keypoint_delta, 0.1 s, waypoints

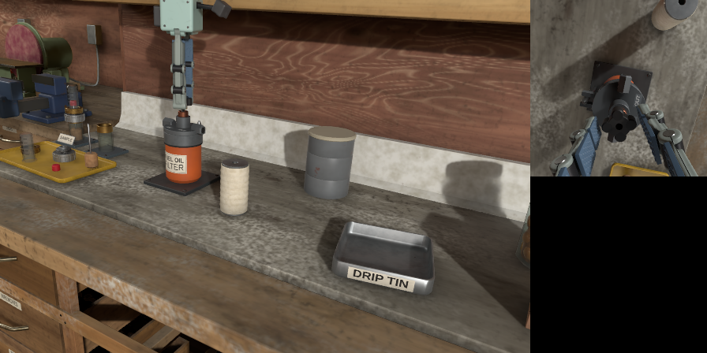R -155 157 864, 0 100 0, -6 0 -100, 48. Base. Camera 342, 2 35 94, 100 -6 0

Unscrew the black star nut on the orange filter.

R500500500542500482459500517 B500500500
